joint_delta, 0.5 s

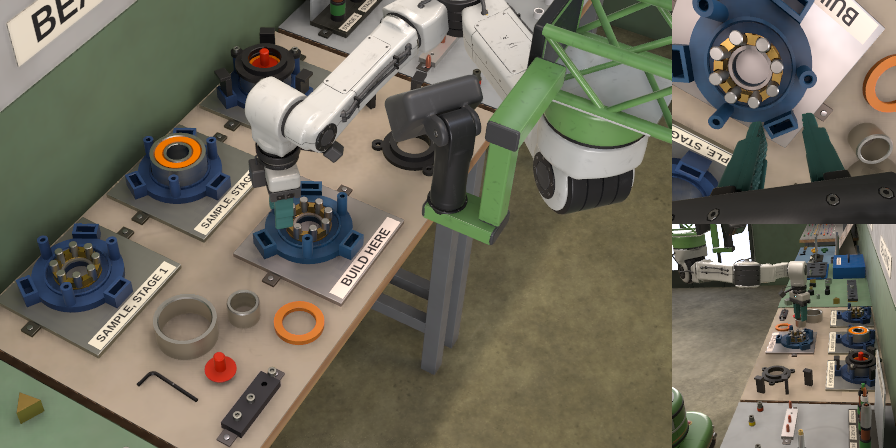R joints 43 96 -101 124 89 -78 36, 780 75 97, 0 0 -100, -71 71 0, 37. Torso joints 410. Base. Camera 91 1066 1364, 35 -59 -73, -86 -51 0

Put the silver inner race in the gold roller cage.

R332469484451475499624529 T505 B500500500
